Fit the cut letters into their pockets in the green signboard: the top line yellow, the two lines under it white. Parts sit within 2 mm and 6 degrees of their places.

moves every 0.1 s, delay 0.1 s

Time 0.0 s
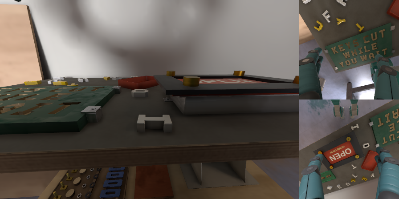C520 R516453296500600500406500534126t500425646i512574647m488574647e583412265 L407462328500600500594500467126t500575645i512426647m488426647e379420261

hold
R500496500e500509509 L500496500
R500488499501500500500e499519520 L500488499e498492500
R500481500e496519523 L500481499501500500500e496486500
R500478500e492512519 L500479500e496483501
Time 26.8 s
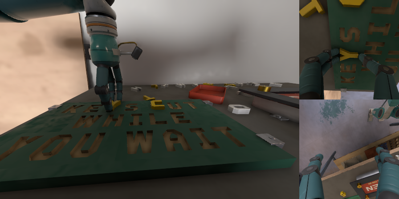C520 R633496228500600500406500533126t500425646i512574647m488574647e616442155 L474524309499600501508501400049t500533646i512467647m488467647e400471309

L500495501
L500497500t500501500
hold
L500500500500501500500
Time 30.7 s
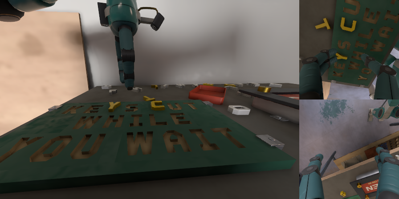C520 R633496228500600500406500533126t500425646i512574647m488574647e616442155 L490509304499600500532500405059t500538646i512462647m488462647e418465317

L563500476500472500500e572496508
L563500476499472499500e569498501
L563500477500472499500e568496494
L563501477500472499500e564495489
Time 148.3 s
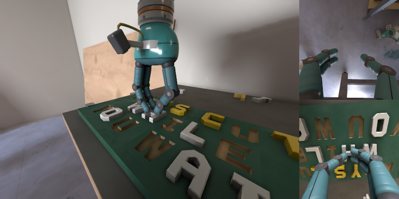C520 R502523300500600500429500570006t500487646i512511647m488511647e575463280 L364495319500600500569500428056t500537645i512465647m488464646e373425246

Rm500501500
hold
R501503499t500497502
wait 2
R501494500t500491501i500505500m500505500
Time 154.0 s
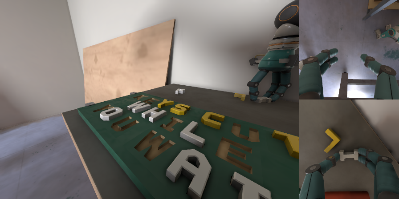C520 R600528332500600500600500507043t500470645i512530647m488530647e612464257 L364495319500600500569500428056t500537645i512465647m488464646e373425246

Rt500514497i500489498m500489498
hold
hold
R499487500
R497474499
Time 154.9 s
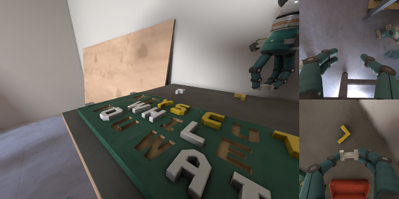C520 R592515328501600500599499513042t500470646i512529647m488529647e613459256 L364494319500600500569500428056t500537645i512465647m488464646e373425246

R438493471500486500500
R436498470499485500500
R436500470499485500500
R436500470500485501500
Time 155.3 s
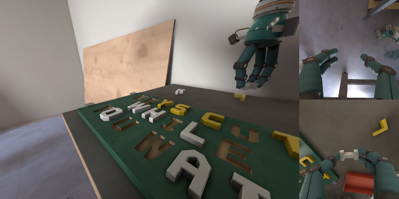C520 R565512316501600500594499534042t500470646i512529647m488529647e612455256 L364495319500600500569500428056t500537645i512465647m488464646e373425246

R435500470500485501500e480496518
R435500471499485501500
R436502471499485500500
R437505471500485500500
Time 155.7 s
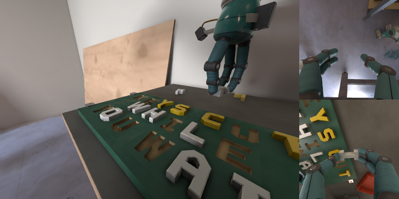C520 R536513304500600500584499554042t500470646i512529647m488529647e603454264 L363495319500600500569500428056t500537645i512465647m488464646e373425246

R443509474500487501500
R452511478500489501500
R468512485500492501500
R483510492500496501500
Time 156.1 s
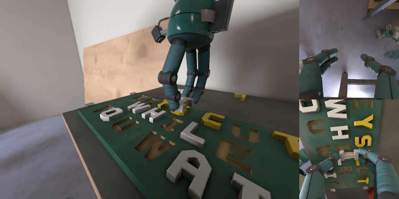C520 R513517293501600501572499569042t500470646i512529647m488529647e588456275 L364495319500600500569500428056t500537645i512465647m488464646e373425246

R494506497
hold
hold
hold
hold
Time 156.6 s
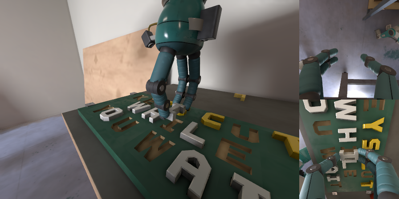C520 R511519292500600501571500570042t500470646i512529647m488529647e585458276 L364495319500600500569500428056t500537645i512465647m488464646e373425246

R500503500
R499507500
R499509500500499500500
R500508500
R500508500
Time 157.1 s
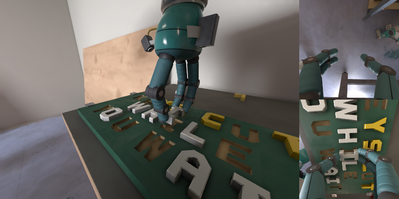C520 R510521292500600501571500571042t500470646i512529647m488529647e584459277 L363495319500600500569500428056t500537645i512465647m488464646e373425246

R500508500
R500507500
R500505500
R500504500
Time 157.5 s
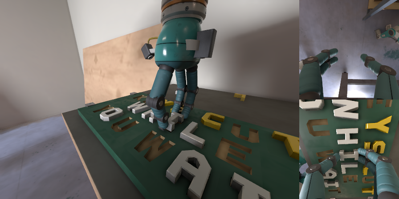C520 R510524292500600501570500571042t500470646i512529647m488529647e584462277 L364495319500600500569500428056t500537645i512465647m488464646e373425246

R500503500
R500502500
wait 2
Rt500507498i500494499m500494499
R500500500t500499500i500499500m500499500
R500499500t500498500i500502500m500502500
R500497500t500498500i500503500m500503500
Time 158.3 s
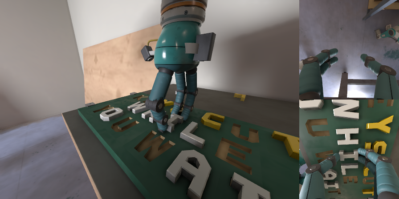C520 R510525292500600501570499571043t500470646i512529647m488529647e584462277 L364495319500600500569500428056t500537645i512465647m488464646e373425246

R500495500t500497500i500504500m500504500
R500493500t500497500i500504500m500504500
R500493500e499493500
R500494500m500501500e499494500
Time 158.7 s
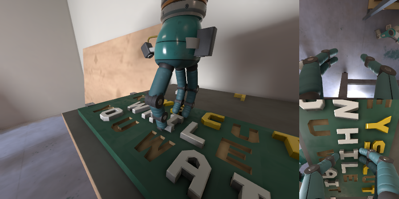C520 R510523292500600501570500571050t500466646i512533647m488533647e584461277 L364495319500600500569500428056t500537645i512465647m488464646e373425246

Re499497500
R500498500
hold
hold
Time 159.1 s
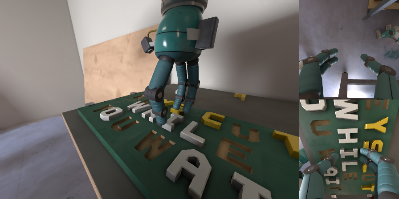C520 R510521292500600501570500571053t500465646i512535647m488534647e584459277 L364494319500600500569500428056t500537645i512465647m488464646e373425246

Rt500505500i500496500m500496500
R501499500t500512500i500488500m500488500
R501498500t500512500i500488500m500488500
R501498499t500508500i500492500m500492500
Rt500508498i500494499m500494499
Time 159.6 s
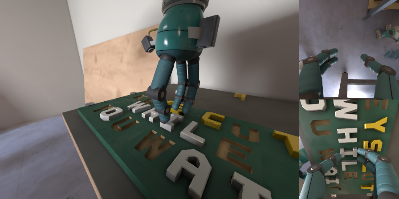C520 R511521292500600501570500571035t500474646i512526647m488526647e585459276 L364495319500600500569500428056t500537645i512465647m488464646e373425246

R501500499499500500500t500503500i500496500m500497500
R501500499t500507498i500494499m500494499
R501500499t500513496i500489497m500489497
R501501499t500499500i500499500m500499500
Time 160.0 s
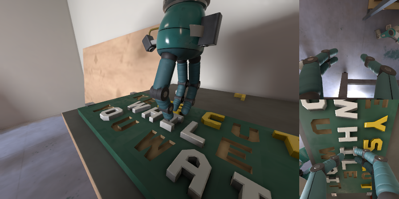C520 R511521292500600500570500571023t500480645i512520647m488520646e585459276 L364495319500600500569500428056t500537645i512465647m488464646e373425246

Rt500495502
R501502500
R501502500
R500503500
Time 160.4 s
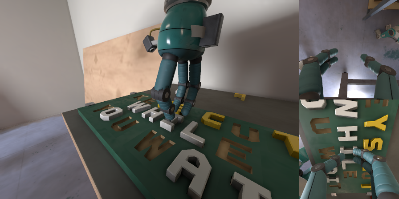C520 R511521291500600500570500571021t500481645i512518646m488518646e585459276 L364495319500600500569500428056t500537645i512465647m488464646e373425246

R500505500i500501500
R500511499
R500515499
R500516500
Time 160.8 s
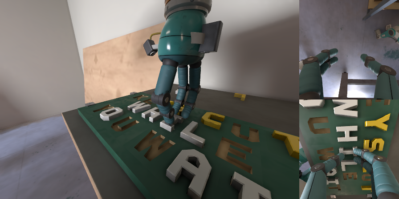C520 R511523291500600500570500571022t500480645i512519646m488519646e586460276 L364494319500600500569500428056t500537645i512465647m488464646e373425246

R500517500m500500501
R501511500t500501500
R501504500t500504499i500497500m500497500
R500503500t500508498i500494499m500494499
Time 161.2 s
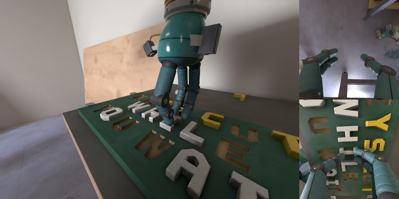C520 R510524293499600500569500573022t500480645i512519646m488519646e585461279 L362495316500600500571500429056t500537645i512465647m488464646e373426244

R500503499t500508498
Rt500496501i500502501m500502501
Rt500493502i500505502m500505502
Ri500506502m500506502
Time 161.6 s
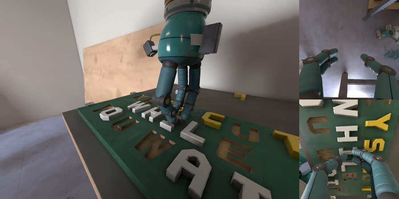C520 R511523291500600500570500571011t500487643i512515645m488515645e585460276 L364494319500600500569500428056t500537645i512465647m488464646e373425246

Rt500495502i500506502m500506502
Rt500496502i500506502m500506502
R500500500t500495502i500506502m500506502
Ri500506502
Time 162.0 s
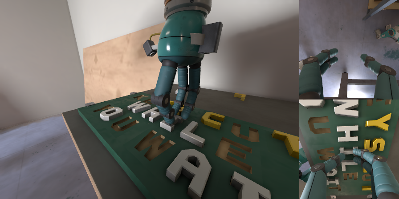C520 R511523291500600500570500571020t500481645i512518646m488518646e585460276 L364494319500600500569500428056t500537645i512465647m488464646e373425246

Ri500505502
Rt500501500m500502501
hold
R501499501t500496499i500510501m500508500
R501490501t500487499i500520500m500518499
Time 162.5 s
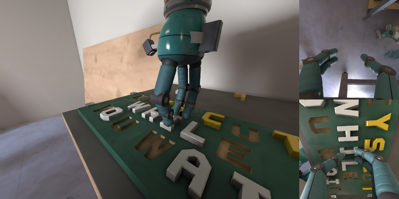C520 R511522291500600500570500571026t500478646i512521647m488522647e585460276 L364494319500600500569500428056t500537645i512465647m488464646e373425246

R504482501t500479500i500529499m500523499
R515478501500501500500t500481500i500518499m500517499
R529481502500503500500t500487500i500508499m500509500
R546488504500504500500i500500499
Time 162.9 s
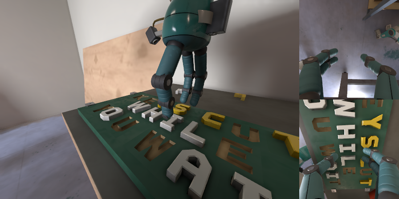C520 R514516291500600500571500571066t500460646i512545647m488542647e588456275 L363495319500600500569500428056t500537645i512465647m488464646e373425246

R559495505500505500500
R566499506500506500500i500499500
R567500506500506499500m500499500e544498460
R567500505500506499500e538495458
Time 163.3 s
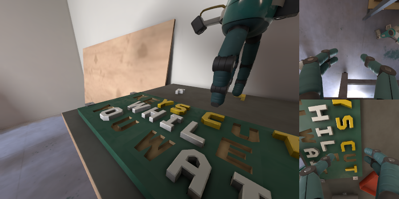C520 R537513293499600500576501565074t500454646i512545646m488545647e607456262 L364494319500600500569500428056t500537645i512465647m488464646e373425246

R567500505500506499500
R568501506500506499500
R568501506499506499500
R568500506500506500500
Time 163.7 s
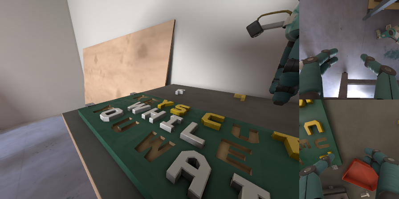C520 R567513295500600500581500558073t500454646i512545647m488544647e622455243 L364495319500600500569500428056t500537645i512465647m488464646e373425246

R567500506500506500500
R567500506500506499500
R567501506500506499500e508498479
R567503506500506499500e505498484
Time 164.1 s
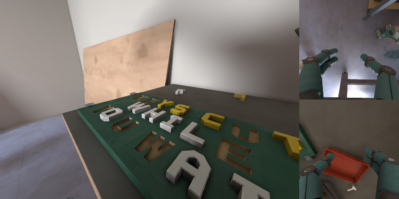C520 R597513297499600500586501550073t500454646i512545647m488544647e628455228 L364495319500600500569500428056t500537645i512465647m488464646e373425246

R565506506500506499500e503501491
R558510505500505500500
R546514504500504500500
R528512503
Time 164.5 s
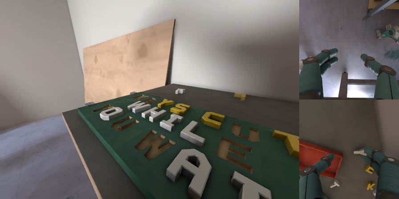C520 R625515299499600500590501543073t500454646i512545647m488544647e630455224 L364494319500600500569500428056t500537645i512465647m488464646e373425246

R514510502
hold
R500502500500501499500
R499500500
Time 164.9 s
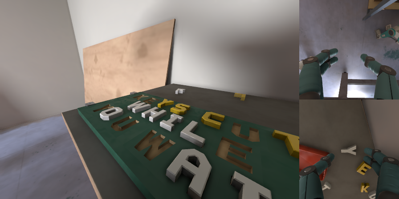C520 R633519300499600500591501541073t500454646i512545647m488544647e630457224 L364494319500600500569500428056t500537645i512465647m488464646e373425246

hold
hold
R500505500t500501500i500498500m500499500
R499510499t500505500i500495500m500496500
